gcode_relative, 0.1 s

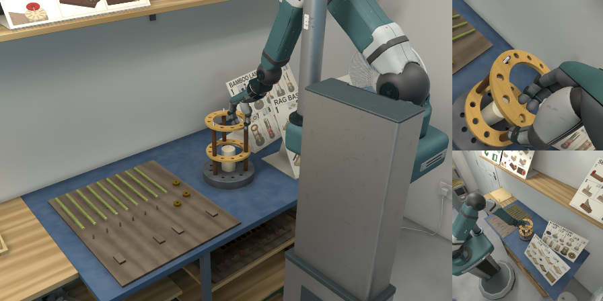R 43 546 1085, 0 0 -100, 0 100 0, 35, tips 15 22 124, 24 71 126, 7 71 126. Base. Camera -883 -523 1764, 55 68 -48, 77 -63 -2

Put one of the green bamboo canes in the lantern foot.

G91 G1 X0.0 Y0.0 Z0.0 A0.0 B0.0 C0.0 S38.9
